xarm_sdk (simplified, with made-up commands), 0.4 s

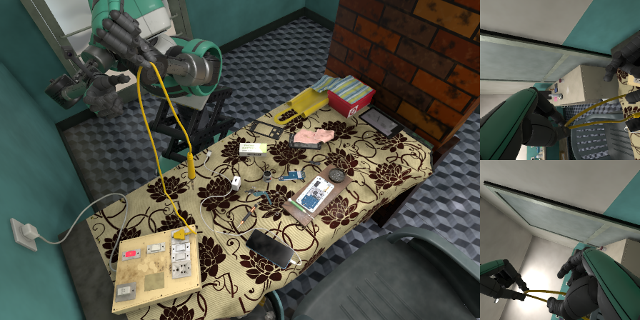R 489 287 544, -15 89 44, 99 17 -1, 21, tips 15 22 124, 15 72 125, 6 43 74, -10 40 66, -21 39 59. L 470 378 623, -8 61 -79, -99 -14 -1, 0, tips 16 -38 126, 17 -54 126, 6 -45 62, -10 -43 56, -22 -42 51. Camera 799 755 937, -50 -30 -81, -44 90 -7
right.set_servo_cartesian([489.5, 286.5, 544.2, -1.2, -64.2, -79.1])
right.set_gripper_position(185)
right.move_thumb(14.8, 21.6, 124.4)
right.move_index(15.2, 72.0, 125.2)
right.move_middle(6.5, 43.2, 74.2)
right.move_ring(-9.8, 40.4, 66.2)
right.move_little(-21.2, 39.2, 59.4)
left.set_servo_cartesian([470.2, 378.4, 622.9, -179.6, 37.7, -82.0])
left.set_gripper_position(0)
left.move_thumb(16.0, -38.4, 125.9)
left.move_index(17.0, -53.5, 126.2)
left.move_middle(6.4, -45.1, 62.4)
left.move_ring(-10.0, -43.3, 55.6)
left.move_little(-21.9, -41.7, 50.6)

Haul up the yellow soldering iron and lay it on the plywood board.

right.set_servo_cartesian([489.9, 286.6, 544.7, -1.3, -64.2, -79.0])
right.set_gripper_position(187)
right.move_thumb(15.3, 21.0, 124.3)
right.move_index(15.5, 72.4, 125.2)
right.move_middle(6.4, 43.2, 74.3)
right.move_ring(-9.9, 40.4, 66.4)
right.move_little(-21.5, 39.5, 58.7)
left.set_servo_cartesian([469.2, 355.9, 626.5, -180.6, 35.7, -81.4])
left.move_thumb(17.4, -63.9, 116.0)
left.move_index(20.1, -31.2, 116.3)
left.move_middle(6.5, -45.1, 62.3)
left.move_ring(-10.1, -43.6, 55.5)
left.move_little(-21.5, -41.7, 50.6)
